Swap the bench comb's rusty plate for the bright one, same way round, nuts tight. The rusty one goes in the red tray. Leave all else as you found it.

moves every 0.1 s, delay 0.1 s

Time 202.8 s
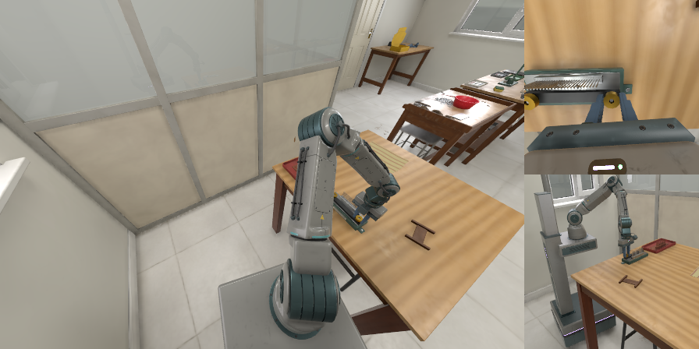C545 R606675353500600500553500415028e537562353

hold
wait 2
R500501500500511500500
R500501500500520500500
R500501500500525500500
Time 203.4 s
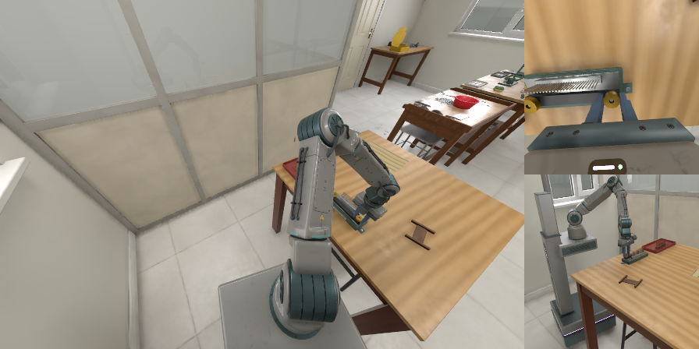C545 R606675353500600500541500409028e536563354

R500500500499523500500
R500500500499515500500
R500500500500507500500
hold
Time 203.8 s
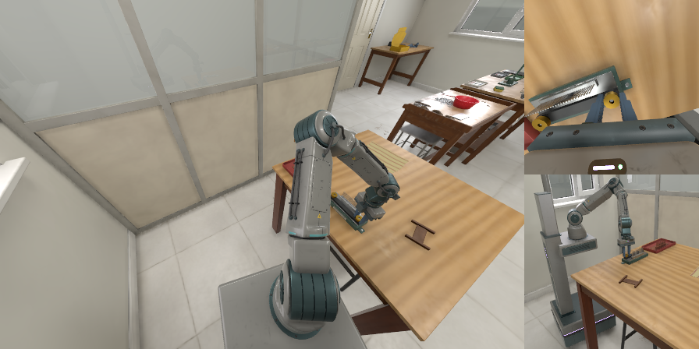C545 R606675353500600500521500402027e535565355

hold
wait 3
R500500500500502500513
hold
hold
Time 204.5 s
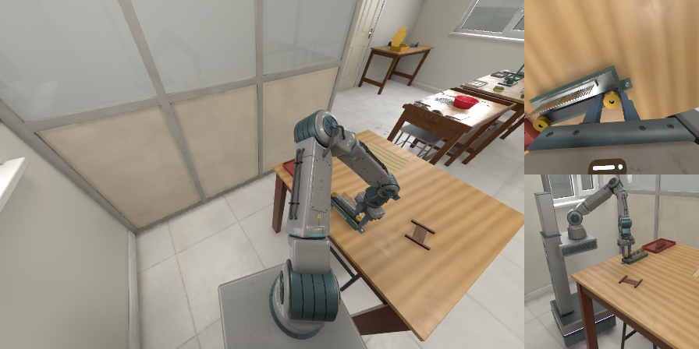C545 R606675353500600500520500402040e535565355

hold
hold
hold
R500493500
R500483500
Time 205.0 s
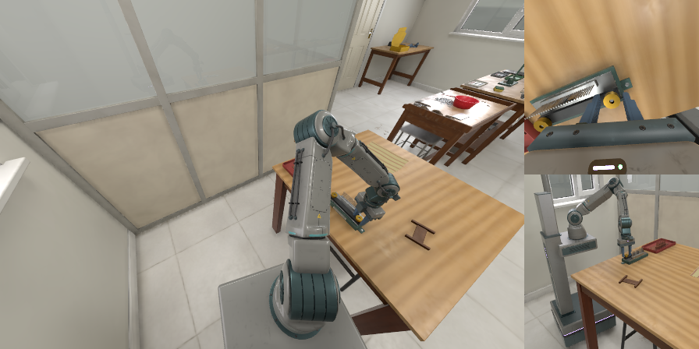C545 R606674353500600500519500402040e534565355

R499469500
R498460499e485481488
R493453493e480476483
R486452486500500500540e476472478
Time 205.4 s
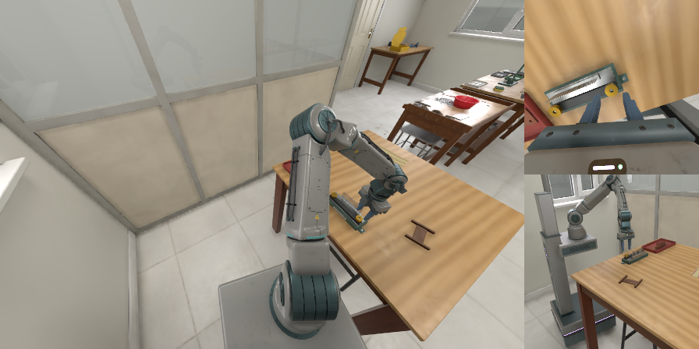C545 R605659351500600500519500402040e528557350

R479457480500500500540
R477466479500500501540e471479481
R481477483500500501533e475492491
R488485489e482498497
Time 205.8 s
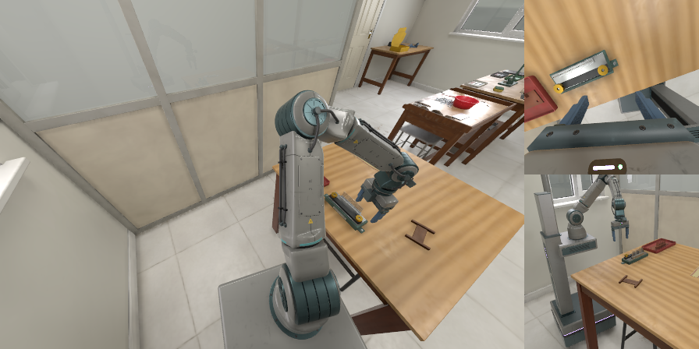C545 R598645345500600501519501402101e520549343

R494493494
hold
R500500500
hold
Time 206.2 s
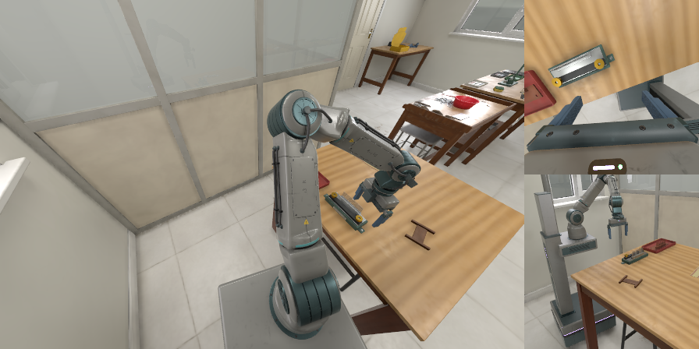C545 R595643342500600500519500402110e515548342

hold
hold
hold
hold
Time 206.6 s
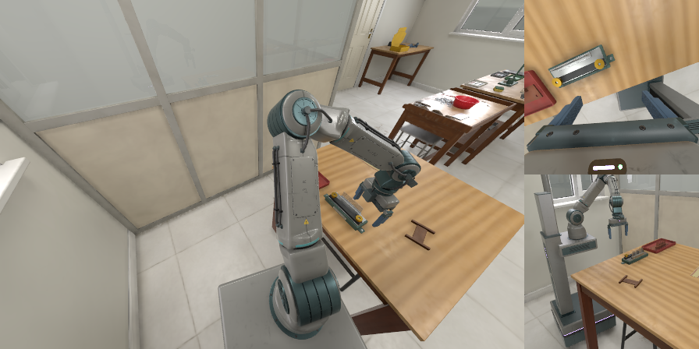C545 R595643342500600500519500402110e515548342

hold
hold
hold
hold
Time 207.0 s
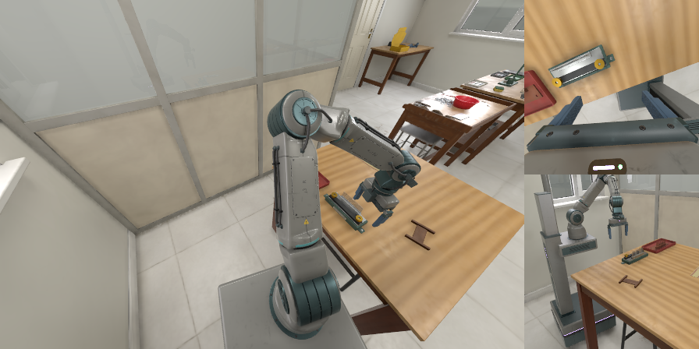C545 R595643342500600500519500402110e515548342

done
